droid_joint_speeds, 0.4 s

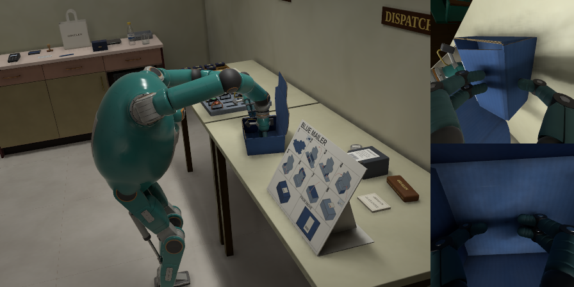R joints 121 35 -119 80 118 -55 -28, 540 -64 2, 2 1 -100, 11 99 1, 46, tips 0 -32 129, 12 31 130, -12 31 131. L joints 70 60 -48 93 113 -60 -66, 526 95 78, 3 -75 -66, 20 65 -73, 48, tips 0 33 129, 12 -34 131, -12 -31 131. Torso joints 446. Base. Camera 137 -1888 879, 9 91 -41, 99 -13 -9

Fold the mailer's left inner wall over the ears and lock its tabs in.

[0.00, 0.00, 0.00, 0.00, 0.00, 0.00, 0.00, 0.58, 0.000, 0.000, 0.000, 0.000, 0.003, 0.000, 0.000, 0.000, 0.000, 0.00, 0.00, 0.00, 0.00, 0.00, 0.00, 0.00, 0.64, 0.000, 0.000, 0.000, 0.000, 0.003, 0.000, 0.000, 0.000, 0.000, 0.000, 0.000, 0.000, 0.000]
